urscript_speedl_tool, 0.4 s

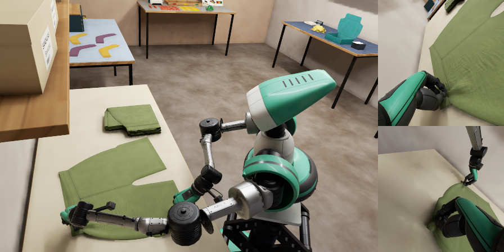R 59 903 684, 0 100 -1, -92 -1 -39, 0, tips 19 45 122, 26 56 126, 6 51 123, -10 43 56, -22 42 51. L -335 928 636, -11 99 -6, 55 1 -84, 0, tips 18 -50 121, 25 -59 126, 5 -45 120, -10 -43 56, -22 -42 51. Base. Camera 1748, 5 56 83, 100 -9 0

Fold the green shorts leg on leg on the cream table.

speedl(in_tool([-0.012, 0.001, -0.037, 0.00, 0.00, 0.00]), a=5) # right
rq_move(254) # right
set_thumb([0.000, 0.000, 0.000]) # right
set_index([0.000, 0.000, 0.000]) # right
set_middle([0.000, 0.000, 0.000]) # right
set_ring([0.000, 0.000, 0.000]) # right
set_little([0.000, 0.000, 0.000]) # right
speedl(in_tool([-0.002, -0.004, -0.037, 0.00, 0.00, 0.00]), a=5) # left
rq_move(255) # left
set_thumb([0.000, 0.000, 0.000]) # left
set_index([0.000, 0.000, 0.000]) # left
set_middle([0.000, 0.000, 0.000]) # left
set_ring([0.000, 0.000, 0.000]) # left
set_little([0.000, 0.000, 0.000]) # left
set_base([0.000, 0.000, 0.000])
